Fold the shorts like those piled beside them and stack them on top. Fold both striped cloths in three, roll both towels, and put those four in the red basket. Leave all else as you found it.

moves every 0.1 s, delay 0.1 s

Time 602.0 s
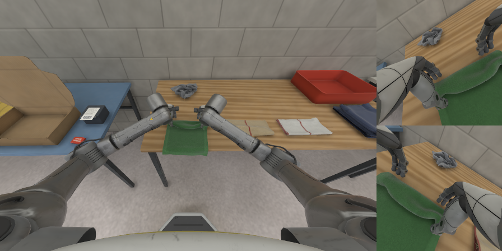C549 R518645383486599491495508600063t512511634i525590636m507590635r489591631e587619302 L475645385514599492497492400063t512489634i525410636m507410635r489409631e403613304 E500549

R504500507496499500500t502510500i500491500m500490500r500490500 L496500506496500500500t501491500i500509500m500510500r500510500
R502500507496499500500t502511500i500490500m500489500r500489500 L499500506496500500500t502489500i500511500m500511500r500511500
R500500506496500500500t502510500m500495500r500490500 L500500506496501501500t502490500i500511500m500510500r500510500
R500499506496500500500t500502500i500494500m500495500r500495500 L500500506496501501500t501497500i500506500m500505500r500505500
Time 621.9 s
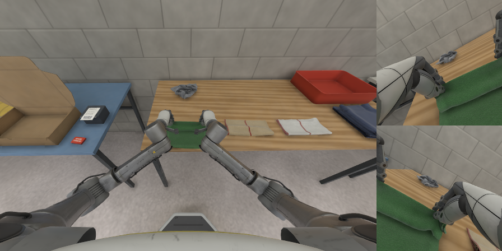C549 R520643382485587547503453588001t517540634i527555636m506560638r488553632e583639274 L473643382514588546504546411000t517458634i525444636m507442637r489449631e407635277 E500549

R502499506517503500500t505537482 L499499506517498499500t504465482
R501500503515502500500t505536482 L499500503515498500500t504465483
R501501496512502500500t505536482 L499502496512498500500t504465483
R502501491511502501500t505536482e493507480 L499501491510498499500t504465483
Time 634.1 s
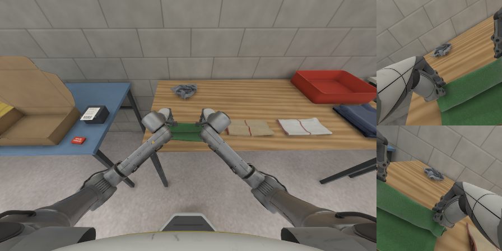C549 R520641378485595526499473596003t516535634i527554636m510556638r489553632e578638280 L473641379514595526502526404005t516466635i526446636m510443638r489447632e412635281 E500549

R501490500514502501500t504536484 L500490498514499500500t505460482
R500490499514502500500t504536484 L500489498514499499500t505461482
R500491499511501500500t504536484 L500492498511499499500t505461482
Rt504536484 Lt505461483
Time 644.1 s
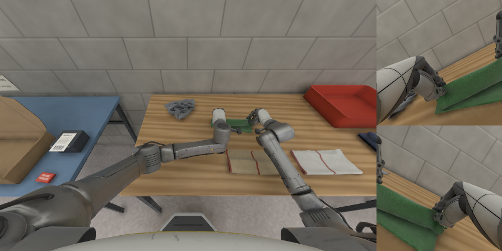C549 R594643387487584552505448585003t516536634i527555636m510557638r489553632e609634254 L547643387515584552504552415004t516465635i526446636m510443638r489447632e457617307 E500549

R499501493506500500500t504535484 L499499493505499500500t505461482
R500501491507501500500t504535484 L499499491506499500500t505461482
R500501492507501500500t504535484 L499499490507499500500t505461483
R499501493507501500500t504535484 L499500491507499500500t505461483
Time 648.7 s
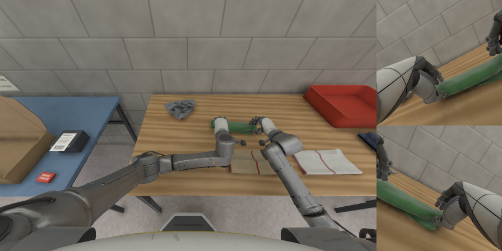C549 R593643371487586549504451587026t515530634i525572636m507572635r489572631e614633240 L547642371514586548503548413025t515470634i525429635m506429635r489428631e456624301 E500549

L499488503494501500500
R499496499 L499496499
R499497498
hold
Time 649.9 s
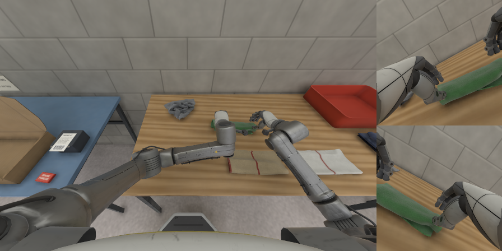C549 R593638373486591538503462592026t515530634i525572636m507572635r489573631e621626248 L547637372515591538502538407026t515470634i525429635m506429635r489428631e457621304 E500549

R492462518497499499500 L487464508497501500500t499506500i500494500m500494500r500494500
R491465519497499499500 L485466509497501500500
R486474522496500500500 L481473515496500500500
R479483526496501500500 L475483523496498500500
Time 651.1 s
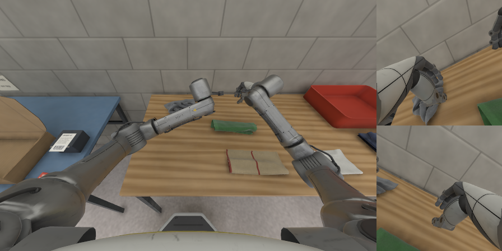C549 R570615404487597522506478597032t515527634i525575636m507575635r489575631e611612293 L519616400513596523505522403038t514477634i525422635m506422635r489422631e441603320 E500549

R475488528497501500500 L470488529496498500500e495488507
R476488527496501500500 L470489528496498500500
R475489527496501500500 L471489528497498500500
R477489526497502500500 L472489526497498500500
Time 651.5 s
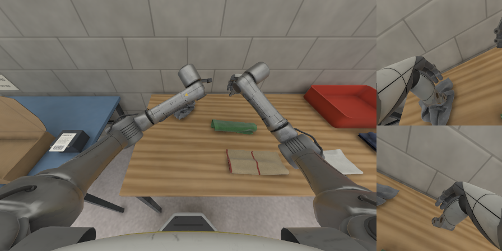C549 R561611415487598517508484598032t515527634i525575636m507575635r489575631e600605307 L507611412513598517507516402038t514477634i525422635m506422635r489422631e438598323 E500549

R485492516 L481493516
L493496505
hold
hold
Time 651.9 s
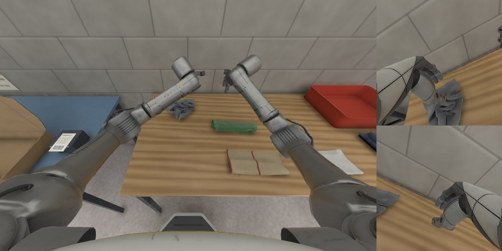C549 R556609421487598515509486599032t515527634i525575636m507575635r489575631e593599314 L501609417513598515509514401038t514477634i525422635m506422635r489422631e437593325 E500549

hold
hold
B501504504
R499499499 B504517516
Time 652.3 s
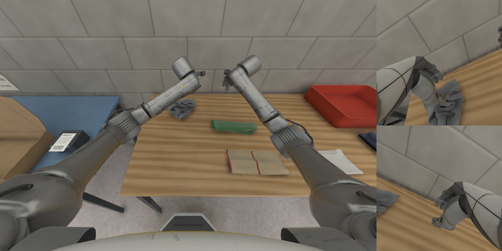C549 R556609421487598515509486599032t515527634i525575636m507575635r489575631e593600314 L501609417513598515509514401038t514477634i525422635m506422635r489422631e437593325 E500549

B507532530
B509542539
B508543540
B507534532
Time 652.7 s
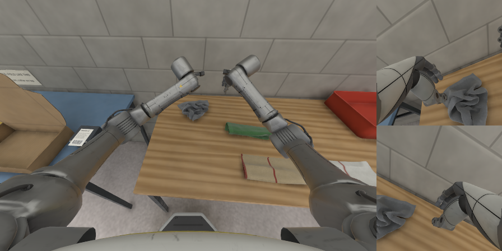C549 R555609421487598515509486599032t515527634i525575636m507575635r489575631e596600312 L500609418513598515509514401038t514477634i525422635m506422635r489422631e440593325 E500549

R506498496500500500500 B504517517
hold
hold
hold
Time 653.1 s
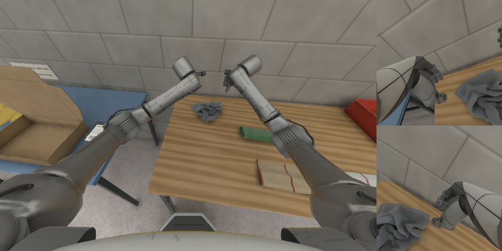C549 R557609421488598515509486599032t515527634i525575636m507575635r489575631e594600314 L502609417513598515509514401038t514477634i525422635m506422635r489422631e438593325 E500549

hold
hold
hold
hold
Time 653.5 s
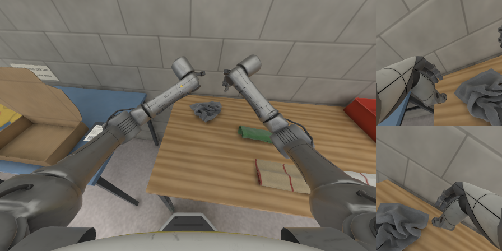C549 R556609421488598515509486599032t515527634i525575636m507575635r489575631e594600314 L501609417513598515509514401038t514477634i525422635m506422635r489422631e437593325 E500549

hold
hold
hold
R498500499 L498501499
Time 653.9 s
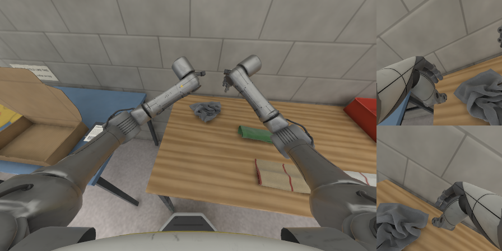C549 R556609421487598515509486599032t515527634i525575636m507575635r489575631e593600314 L501609417513598515509514401038t514477634i525422635m506422635r489422631e436593325 E500549

R499506499e498507502 L499507499e502507501
R499515498e498516502 L499515498e502516501
R500524499e498523501 L499523499e502523500
R499526500e497524500 L499526499e502524499
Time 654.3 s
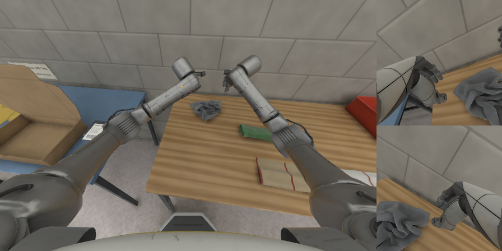C549 R556609421487598515509486599032t515527634i525575636m507575635r489575631e593598314 L501609417513598515509514401038t514477634i525422635m506422635r489422631e437592325 E500549

R499525499e497523500 L499525499e502523499
R499520498e498520501 L500521498e502520500
R499517498e498519502 L500517498e502518501
R499512499e498516504 L499512499e502516503
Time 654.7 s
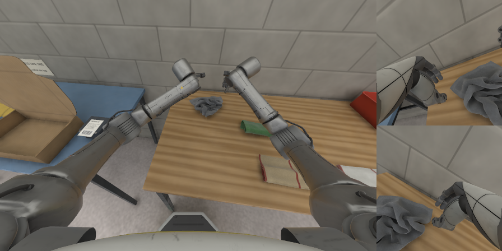C549 R556611421487598515509486599032t515527634i525575636m507575635r489575631e593599314 L501611417513598515509514401038t514477634i525422635m506422635r489422631e437593325 E500549

R499505499 L499505499
L499500499
hold
hold
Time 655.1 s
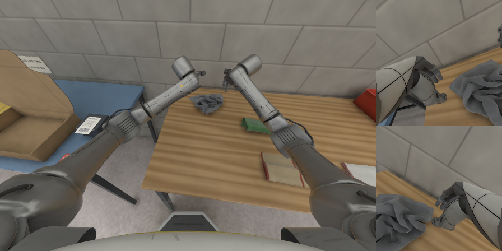C549 R556609421487598515509486599032t515527634i525575636m507575635r489575631e593599314 L501609417513598515509514401038t514477634i525422635m506422635r489422631e437593325 E500549

R499500499
L501503502499498500500t501497500i500501500m500502500r500502500
L506512508497493500500t500498500i500499500m500499500r500504500
L512521514496488499500t501489498i500505499m500502499
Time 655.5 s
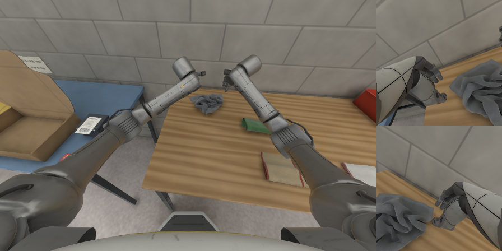C549 R556609421487598515509486599032t515527634i525575636m507575635r489575631e593600314 L502610418512598514511513401036t514475634i525423635m506423635r489423631e438593325 E500549

L515525518495486499500t500498500i500501500m500502500r500501500
L515525519495485500500i500499500m500500501r500501500
L514524519495485500500t500491498i500504499m500503500
L512523516496487500500t500501500i500501500m500501500
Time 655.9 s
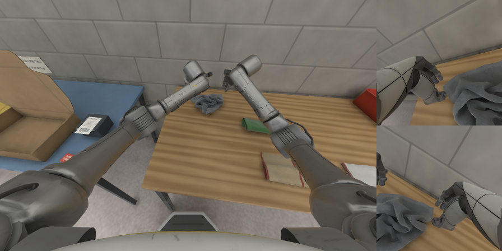C549 R556609421487598515509486599032t515527634i525575636m507575635r489575631e593600314 L507621426511599508530505405032t515472634i525424635m506424635r489425631e453588326 E500549

L507518509498492500500t500498500
L503513503t499507501i500499501r500499500e522487498
L500511501t499504501m500501501r500499500e511492498
L500510500m500501500r500500501
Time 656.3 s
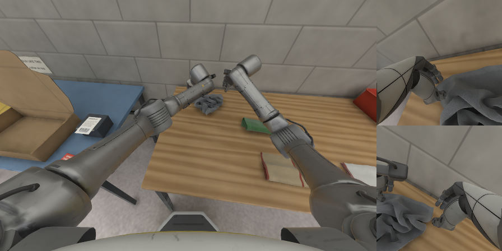C549 R556609421487598515509486599032t515527634i525575636m507575635r489575631e593599314 L511629430510599506539501408029t515471634i525425635m506425635r489425631e469580326 E500549

L501510500i500501500r500501500
L501510499
L499508498e514495496
L498506496e507498498
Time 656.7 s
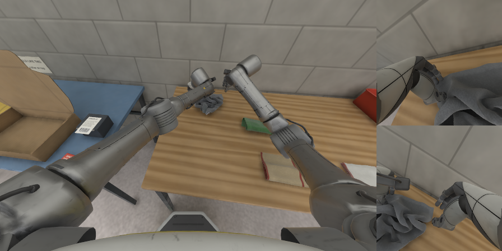C549 R556609421487598515509486599032t515527634i525575636m507575635r489575631e593600314 L512634431510599506539501408031t515473634i525426635m506426635r489426631e475578324 E500549

L497505496e507498497
L498505496e511496496
L498505495e510498496
L498504495e507500497
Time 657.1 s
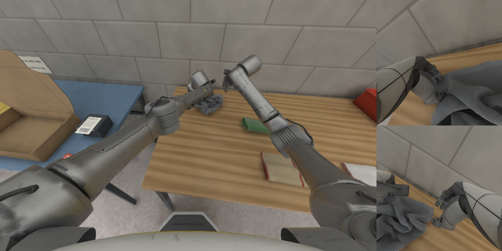C549 R556609421487598515509486599032t515527634i525575636m507575635r489575631e593600314 L512636432510599506539502408031t515473634i525426635m506427635r489426631e478577324 E500549

Lt500499500m500499501e504501498
hold
hold
hold
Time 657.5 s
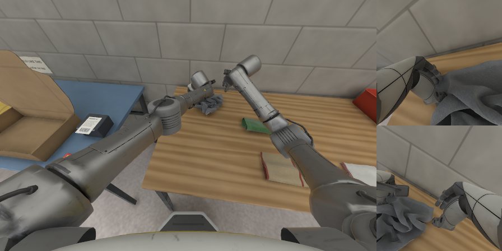C549 R556609421487598515509486599032t515527634i525575636m507575635r489575631e593600315 L512637432510599507539502408030t515473634i525426635m506427635r489426631e480576323 E500549

L498504495t501497500i500502500m500501501r500502500
Lt501494500i500504500m500504501r500505500
Li500504500
Lt501494500i500504500m500505500r500505500
Lt501495500i500504500m500505500r500505500
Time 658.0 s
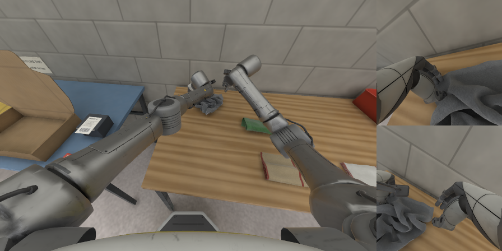C549 R556609421487598515509486599032t515527634i525575636m507575635r489575631e593600315 L512636432510599507539502408024t515470634i525430635m506429635r489430631e480576323 E500549

Lt501495500i500504500r500505500
Lt501495500i500505500m500504501r500505500
Lt501494500i500505500m500504501r500505500
Lt501494500i500505500m500504501r500505500
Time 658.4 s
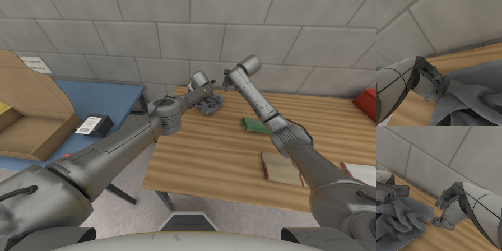C549 R556609421487598515509486599032t515527634i525575636m507575635r489575631e593600315 L512636432510599507539502408015t516465635i525434635m506434635r489436631e480576323 E500549

Lt501494500i500505500m500505500r500505500
Lt501494500i500505500m500505500r500505500
Lt501494500i500506500r500505500
Li500506499m500504500r500505500
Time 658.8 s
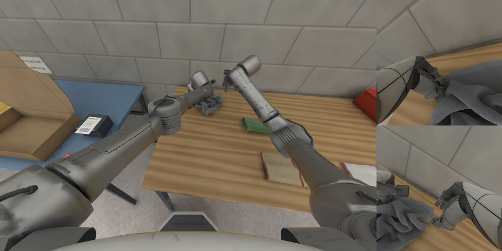C549 R556609421487598515509486599032t515527634i525575636m507575635r489575631e593600315 L512636432510599507539502408004t517460635i525440636m506440635r489442631e480576323 E500549

Lt500498499i500506499m500499500r500505500
Lt501493498m500501500
Lt503479493i498509496m500505498
Lt504467486i496515493m499508497
